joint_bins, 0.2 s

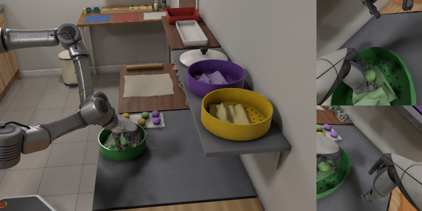R joints 73 54 -87 103 46 -51 68, 724 -161 133, 0 0 -100, 97 26 0, 37, tips 13 14 134, 16 87 135, 7 47 80, -11 43 71. L joints 90 26 -120 91 38 -42 111, 699 -18 34, 0 0 -100, -98 20 0, 19, tips 14 -25 135, 17 -73 135, 7 -48 73, -11 -44 65. Torso joints 739. Base. Camera 778 -1116 919, 6 84 -54, 100 -9 -3

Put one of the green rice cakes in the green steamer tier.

128 128 128 128 128 128 128 90 128 128 128 128 128 128 128 128 128 128 128 128 128 128 128 128 128 128 128 10 129 128 128 128 127 128 128 128 129 128 128 130 128 128 128 128
